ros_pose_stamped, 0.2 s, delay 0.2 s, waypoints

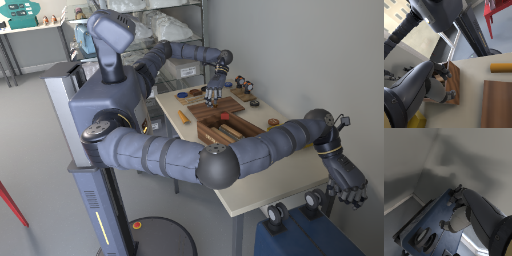R 700 -281 146, 0 0 -100, 60 -80 0, 30, tips 15 16 124, 15 78 126, 6 44 74, -10 40 66, -22 39 60. L 366 344 124, -2 -16 -99, 48 86 -15, 37, tips 15 -22 125, 24 -73 125, 6 -74 125, -10 -40 66, -21 -39 59. Base. Camera 352 -819 727, -7 84 -53, 100 4 -6
right_pose: {position: {x: 0.7001, y: -0.2807, z: 0.1463}, orientation: {x: -0.950, y: -0.313, z: 0.000, w: 0.000}}
right_gripper: {position: 0.0300}
right_thumb: {thumb_x: 0.0149, thumb_y: 0.0159, thumb_z: 0.1243}
right_index: {index_x: 0.0153, index_y: 0.0780, index_z: 0.1257}
right_middle: {middle_x: 0.0061, middle_y: 0.0437, middle_z: 0.0741}
right_ring: {ring_x: -0.0099, ring_y: 0.0399, ring_z: 0.0660}
right_little: {little_x: -0.0215, little_y: 0.0387, little_z: 0.0599}
left_pose: {position: {x: 0.3662, y: 0.3445, z: 0.1243}, orientation: {x: 0.248, y: 0.965, z: -0.082, w: 0.013}}
left_gripper: {position: 0.0366}
left_thumb: {thumb_x: 0.0147, thumb_y: -0.0218, thumb_z: 0.1245}
left_index: {index_x: 0.0237, index_y: -0.0730, index_z: 0.1254}
left_middle: {middle_x: 0.0059, middle_y: -0.0737, middle_z: 0.1255}
left_ring: {ring_x: -0.0101, ring_y: -0.0403, ring_z: 0.0662}
left_little: {little_x: -0.0214, little_y: -0.0389, little_z: 0.0592}
base: {forward: 0.0000, left: 0.0000, turn_left: 0.000}

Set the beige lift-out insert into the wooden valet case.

right_pose: {position: {x: 0.7001, y: -0.2805, z: 0.1468}, orientation: {x: -0.950, y: -0.313, z: -0.001, w: -0.002}}
right_gripper: {position: 0.0304}
right_thumb: {thumb_x: 0.0150, thumb_y: 0.0163, thumb_z: 0.1243}
right_middle: {middle_x: 0.0061, middle_y: 0.0438, middle_z: 0.0742}
right_ring: {ring_x: -0.0099, ring_y: 0.0400, ring_z: 0.0661}
right_little: {little_x: -0.0213, little_y: 0.0387, little_z: 0.0599}
left_pose: {position: {x: 0.3549, y: 0.3946, z: 0.1178}, orientation: {x: 0.182, y: 0.980, z: -0.071, w: 0.032}}
left_gripper: {position: 0.0357}
left_thumb: {thumb_x: 0.0152, thumb_y: -0.0243, thumb_z: 0.1240}
left_index: {index_x: 0.0237, index_y: -0.0705, index_z: 0.1253}
left_middle: {middle_x: 0.0059, middle_y: -0.0710, middle_z: 0.1255}
left_ring: {ring_x: -0.0101, ring_y: -0.0399, ring_z: 0.0660}
left_little: {little_x: -0.0206, little_y: -0.0382, little_z: 0.0586}
